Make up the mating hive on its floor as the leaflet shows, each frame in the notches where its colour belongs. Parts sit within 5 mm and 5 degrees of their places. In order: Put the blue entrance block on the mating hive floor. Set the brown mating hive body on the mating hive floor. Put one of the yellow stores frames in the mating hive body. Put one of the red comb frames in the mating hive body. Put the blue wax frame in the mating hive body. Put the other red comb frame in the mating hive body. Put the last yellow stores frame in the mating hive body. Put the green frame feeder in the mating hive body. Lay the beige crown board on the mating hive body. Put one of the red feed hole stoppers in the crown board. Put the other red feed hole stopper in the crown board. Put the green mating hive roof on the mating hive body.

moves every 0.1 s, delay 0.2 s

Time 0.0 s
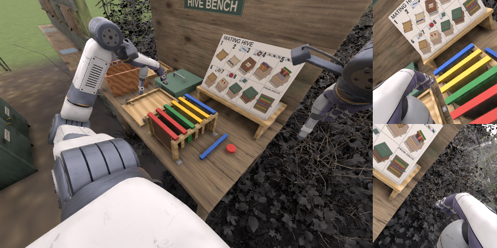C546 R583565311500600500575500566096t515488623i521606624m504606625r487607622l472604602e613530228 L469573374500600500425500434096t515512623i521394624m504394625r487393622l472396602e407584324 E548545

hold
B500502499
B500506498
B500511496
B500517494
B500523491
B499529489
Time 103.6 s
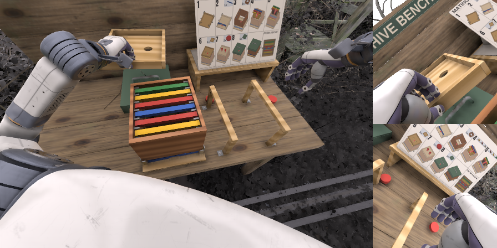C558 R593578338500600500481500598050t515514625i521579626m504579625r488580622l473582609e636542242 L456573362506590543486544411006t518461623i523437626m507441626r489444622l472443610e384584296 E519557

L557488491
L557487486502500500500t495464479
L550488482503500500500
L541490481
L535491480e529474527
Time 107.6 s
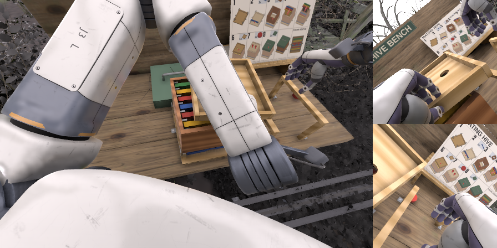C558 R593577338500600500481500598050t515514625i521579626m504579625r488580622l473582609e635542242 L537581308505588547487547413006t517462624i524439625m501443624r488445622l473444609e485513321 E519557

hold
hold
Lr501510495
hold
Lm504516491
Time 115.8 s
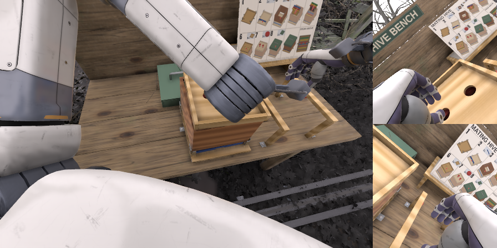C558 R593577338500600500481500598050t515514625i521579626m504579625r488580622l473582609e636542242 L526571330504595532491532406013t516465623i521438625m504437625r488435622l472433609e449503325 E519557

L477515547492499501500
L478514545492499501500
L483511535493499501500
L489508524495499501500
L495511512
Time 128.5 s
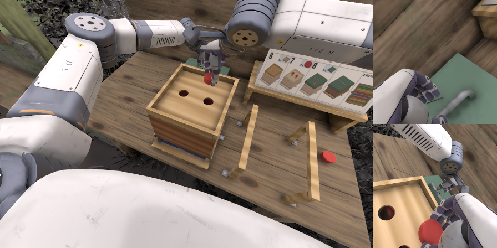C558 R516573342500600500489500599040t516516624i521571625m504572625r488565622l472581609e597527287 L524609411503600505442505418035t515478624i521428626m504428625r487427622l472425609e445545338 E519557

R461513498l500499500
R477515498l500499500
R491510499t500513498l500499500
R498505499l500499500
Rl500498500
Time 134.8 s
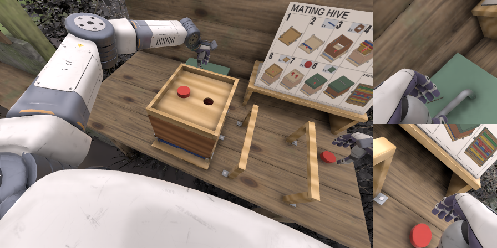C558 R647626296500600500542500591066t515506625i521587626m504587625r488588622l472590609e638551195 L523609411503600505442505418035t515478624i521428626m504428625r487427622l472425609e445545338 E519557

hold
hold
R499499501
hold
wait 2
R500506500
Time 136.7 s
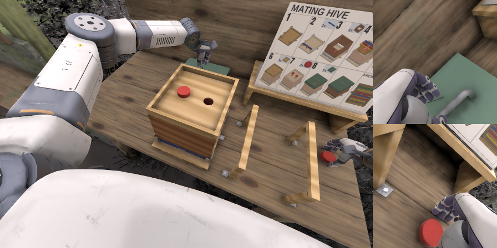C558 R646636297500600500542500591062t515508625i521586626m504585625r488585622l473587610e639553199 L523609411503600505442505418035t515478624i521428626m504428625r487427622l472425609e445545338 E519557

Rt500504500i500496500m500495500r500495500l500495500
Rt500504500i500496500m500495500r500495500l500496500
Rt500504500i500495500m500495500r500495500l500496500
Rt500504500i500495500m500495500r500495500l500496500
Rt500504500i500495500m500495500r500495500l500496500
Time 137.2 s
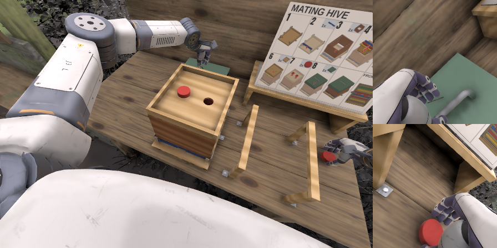C558 R646636297500600500542500591050t515514625i521580626m504577625r488577622l472580609e639553199 L523609411503600505442505418035t515478624i521428626m504428625r487427622l472425609e445545338 E519557

Rt500504500i500494500m500495500r500495500l500496500
Rt500499500i500494500m500500499r500495500l500496500
Ri500494500r500495500l500495500
Rt500506499i500498499m500498499l500494500
Rt501514498i500496499m500495500
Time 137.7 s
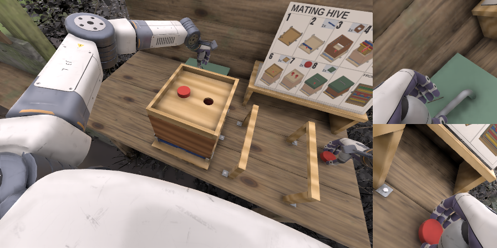C558 R646636297500600500542500591043t515515625i521572626m504573625r488569622l472573609e639553199 L523609411503600505442505418035t515478624i521428626m504428625r487427622l472425609e445545338 E519557

Rt501521496i499493498m500494499
Ri499491498
Ri499489498m501493498r500499500l500499500
Rm501492498
hold
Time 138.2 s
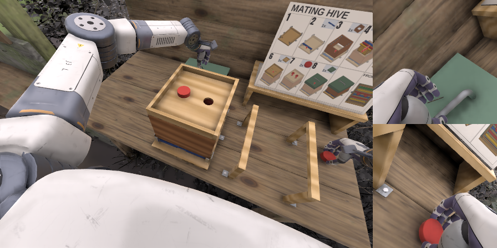C558 R646636297500600500542500591040t515518624i521573626m504573625r488567622l472568609e639553199 L523609411503600505442505418035t515478624i521428626m504428625r487427622l472425609e445545338 E519557

hold
hold
R500501500
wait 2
R500491499
R500478499
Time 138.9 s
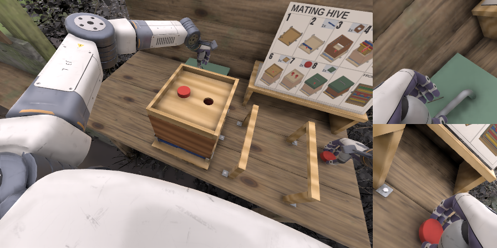C558 R647636297500600500542500591040t515518624i521572626m504573625r488566622l472568609e639553199 L523609411503600505442505418035t515478624i521428626m504428625r487427622l472425609e445545338 E519557

R500460500
R497448502
R489444504
R478445506
R466454509
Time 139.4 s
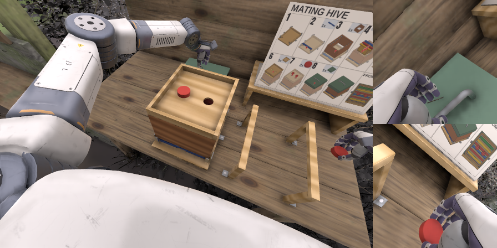C558 R645617297500600500542500591040t515518624i521572626m504573625r488566622l472568609e637550194 L523609411503600505442505418035t515478624i521428626m504428625r487427622l472425609e445545338 E519557

R457463512
R449472514e505495522
R446478515500501501500e506493529 Le501498499
R445481516e504492534
R444482516500500500500e504492542
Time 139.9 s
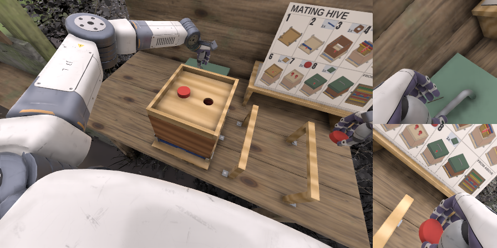C558 R624600303500600500542500591040t515518624i521572626m504573625r488566622l472568609e639549201 L523610411503600505442505418035t515478624i521428626m504428625r487427622l472425609e445545338 E519557

R444482515
R444483515
R444483515
R444483515
R444482516e487483560
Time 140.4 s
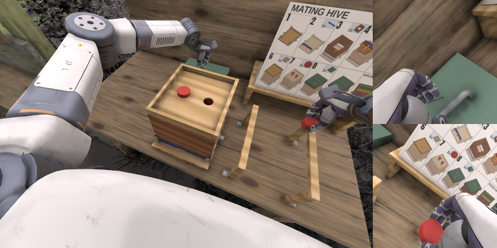C558 R596590311500600500542500591040t515518624i521572626m504573625r488566622l472568609e640544224 L523609411503600505442505418035t515478624i521428626m504428625r487427622l472425609e445544338 E519557

R444483516e481481561
R444483515e475478560
R443483515e471482559
R443482515e465481557
R443482515e462482553
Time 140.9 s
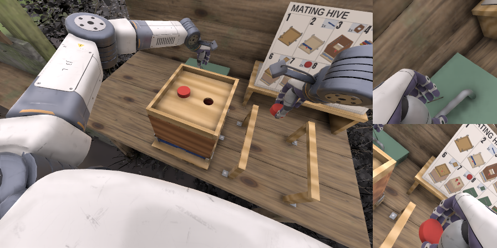C558 R569582318500600500542500591040t515518624i521572626m504573625r488566622l472568609e631535253 L523609411503600505442505418035t515478624i521428626m504428625r487427622l472425609e445544338 E519557

R444482515e459481548
R444483515
R443484515
R444488515
R445498515
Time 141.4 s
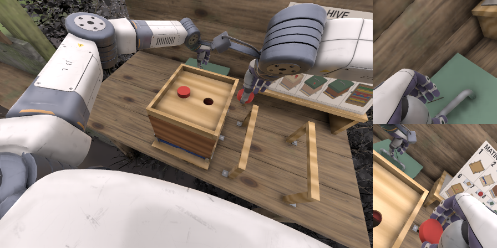C558 R541573326500600500542500591040t515518624i521572626m504573625r488566622l472568609e610526277 L523609411503600505442505418035t515478624i521428626m504428625r487427622l472425609e445544338 E519557

R451509514
R467519509
R484522505t500517497m500491497
R496515501501501501500
R500506500
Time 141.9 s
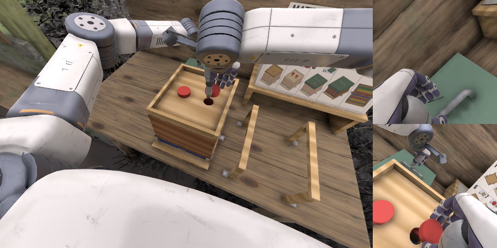C558 R521578332500600500542500591040t515518624i521572626m504573625r488566622l472568609e592526290 L524609411503600505442505418035t515478624i521428626m504428625r487427622l472425609e445544338 E519557

hold
hold
R500508500499500500500
R500516500
R500520500499500500500
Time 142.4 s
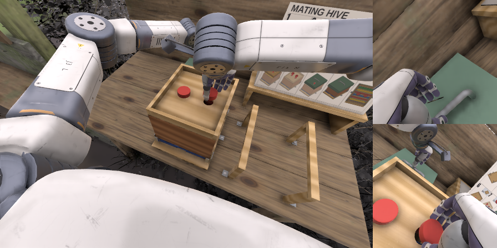C558 R521580332500600500543500590040t515518624i521572626m503572625r488566622l472568609e592528290 L523609411503600505442505418035t515478624i521428626m504428625r487427622l472425609e445545338 E519557

R500516500t500514498i500493498m501494498
R500509500t500505500i500497500m500498500
Rt500499500i500501500m500501500r500501500l500501500
R500500500t500497500i500503500m500503500r500504500l500504500
Rt500496500i500505500m500505500r500506500l500506500
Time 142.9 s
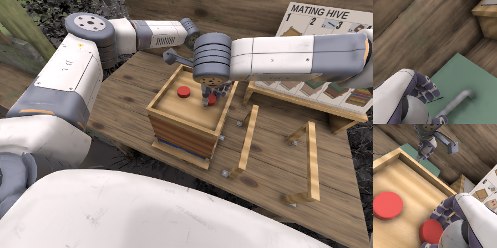C558 R521587332500600499543501590042t515516625i521573626m503573625r488566622l472568609e591531291 L523609411503600505442505418035t515478624i521428626m504428625r487427622l472425609e445544338 E519557

Rt500489500i500514500m500512500r500519500l499519500
Rt500493500i500511500m500510500l500517500
Rt500497500
Ri500501500
hold
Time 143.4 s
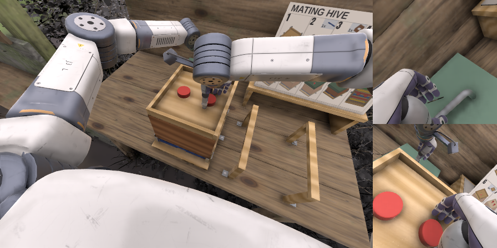C558 R521587332500600499543501590063t515507625i521586626m503585625r488585622l472588609e591531291 L523609411503600505442505418035t515478624i521428626m504428625r487427622l472425609e445544338 E519557

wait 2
R500491500 L500506500
R502481499 L500513500
R514474497 L499520499
R529474493t500493500i500506500m501507500r500507500l500506498 L499522499
R544481490t500482499i500518499m501519500r500519500l500515494 L500519500
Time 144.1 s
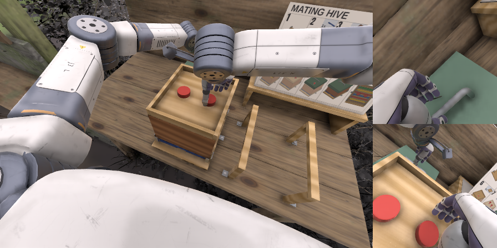C558 R523581331500600500543501590063t515508625i521586626m503585625r488586622l472588609e593528289 L523614411503600505442505418035t515478624i521428626m504428625r487427622l472425609e446547338 E519557

R552490487t500481498i500518498m500519500r500515500l500514493 L501515500t500494500i500507500m500505500r500506500l500505500
R555498487i500511498r500510499 L501508500
R554500487r500505499l500505497 Li500507499m500505500r500506500l500505500
R554501487r500504500l499504498 Lt500496500i500507499m500505500r500506500l500505500
R554501486 Lt500496500i500506500m500505500r500506500l500505500
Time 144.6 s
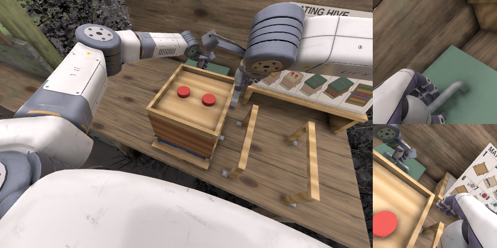C558 R547576326499600500543501590096t515488623i521606624m504606625r488605621l473601604e615528273 L523620411503600505442505418024t515473624i521435626m504433625r487433622l472430609e446550338 E519557

R554501487500499500500 Lt500496500m500505500r500506500l500505500
R554501487 Lt500496500i500505500m500505500r500506500l500505500
R554501487 Lt500496500i500506500m500505500r500506500l500505500
R554501487 Lt499495500i500501500m500505500r500506500l501505500
R553501487500500499500 Lt499495500m500505500r500506500l501505500
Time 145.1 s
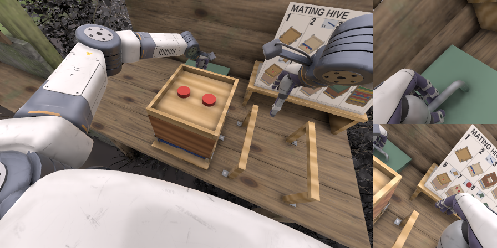C558 R573576319499600500542501591096t515488623i521606624m504606625r488607622l472604602e632534249 L523620411503600505442505418011t516467624i521442626m504441625r487443622l472438609e446550338 E519557

R550501487 Lt500495500m500505500l500505500
R539501490 Lt500495500m500505500r500501499l500505500
R527501493 Lt500496499i500504499m500501499r501503499l500505500
R514500497 Lt501490496i500508497m500501498r501504498
Lt502485493i499511496m500503497
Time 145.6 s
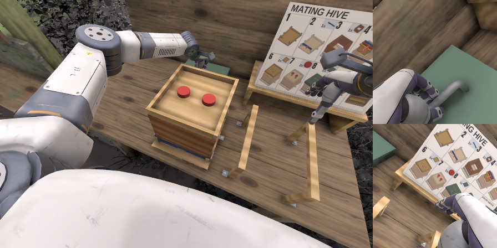C558 R595577313500600500542500591096t515488623i521606624m504606625r488607622l472604602e639539228 L523620411503600505442505418004t515462625i521441626m504446626r487446622l472446609e446550338 E519557

Lt501484493
Lt501485494l500501500
hold
Ll501502499
hold
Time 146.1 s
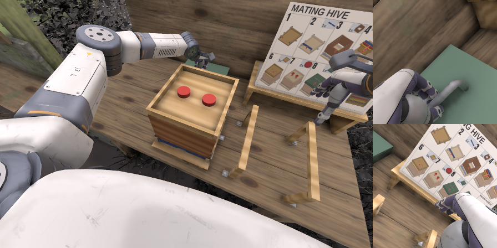C558 R596577313500600500542500591096t515488623i521606624m504606625r488607622l472604602e639540226 L523620410502600504442505418000t516460623i520444625m504447624r487448622l472448609e446551338 E519557

hold
hold
L500495500
hold
Lt499487495
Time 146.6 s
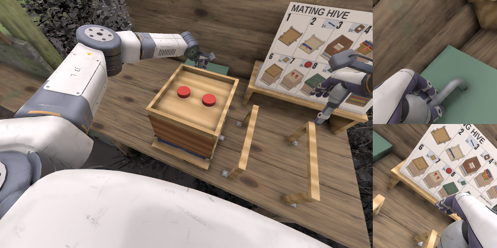C558 R596577313500600500542500591096t515488623i521606624m504606625r488607622l472604602e639540226 L523620411503600504442505418000t516460623i520444625m504447624r487448622l473449609e446550338 E519557

hold
hold
L500486499
L500474499
L500457500e494479499
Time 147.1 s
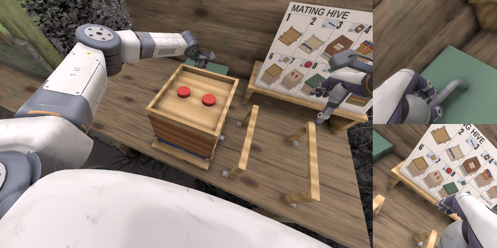C558 R596577313500600500542500591096t515488623i521606624m504606625r488607622l472604602e639540226 L523619410502600504442505418000t516460623i520444625m504447624r487448622l473449609e446550338 E519557

Re500497499 L500448499e496474499
L500442499e496471498
L500442499e497473497
L500444499e498476496
L500444499e500477496
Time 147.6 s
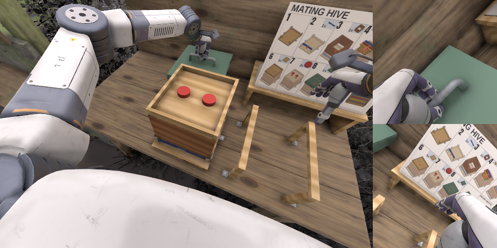C558 R596577313500600500542500591096t515488623i521606624m504606625r488607622l472604602e639539226 L523595411503600505442505418000t516460623i520444625m504447624r487448622l473449609e443538337 E519557

L500444499e503477496
L500443499e504477495
L500443498e506477495
L499444495e505477494
L498449485e496476492
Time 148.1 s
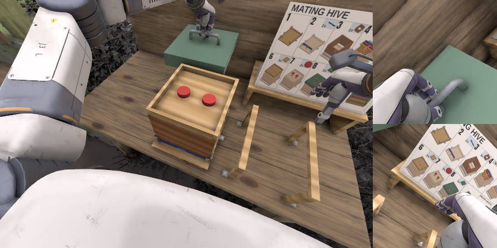C558 R596577313500600500542500591096t515488623i521606624m504606625r488607622l472604602e639539226 L523569411503600505442505418000t516460623i520444625m504447624r487448622l473449609e444527335 E519557

L496456473e485475490
L494468460e473478489
L492481452t498487495i500510497m501501500e467482488
L491493448e465487488
L491500447499501500500e467490487
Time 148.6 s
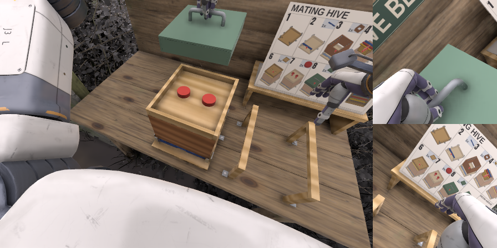C558 R596577313500600500542500591096t515488623i521606624m504606625r488607622l472604602e639539226 L521551396503600505442506418000t515460623i521444625m504447624r487448622l473449609e436517331 E519557

L492504446e469493487
L492504446e473494488
L492504446e475494488
L492504446e478494488
L492505447e481495489
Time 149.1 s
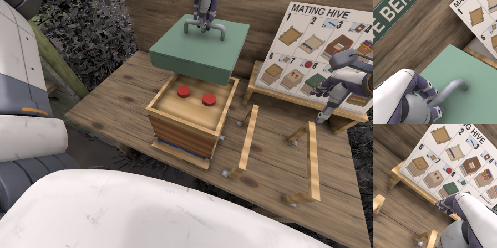C558 R596577313500600500542500591096t515488623i521606624m504606625r488607622l472604602e639539226 L517552370503600505442506419000t515460623i521444626m505447625r487448622l473448609e421512325 E519557

L492504447e483495489
L492505446e485494489
L493504448e488493490
L494503457e492494492
L495501469e494495494
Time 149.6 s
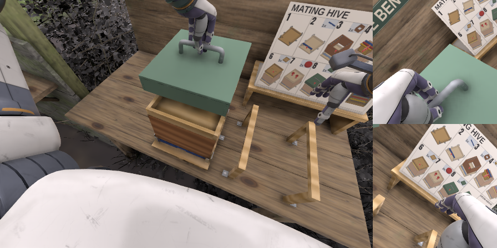C558 R596577313500600500542500591096t515488623i521606624m504606625r488607622l472604602e639539226 L512555344503600505442506419000t515460623i521444626m505447625r487448622l473448609e413510319 E519557

L498500484499501500500
hold
hold
hold
hold
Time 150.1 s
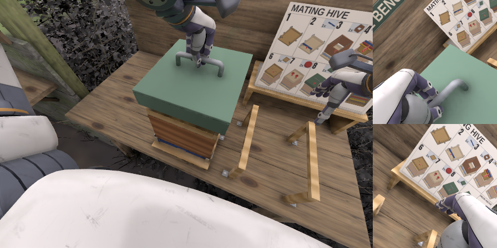C558 R596577313500600500542500591096t515488623i521606624m504606625r488607622l472604602e639539226 L511556336503600504441505419000t515460623i521444626m505447625r487448622l473448609e411509318 E519557

hold
hold
L500500499
hold
L500500499
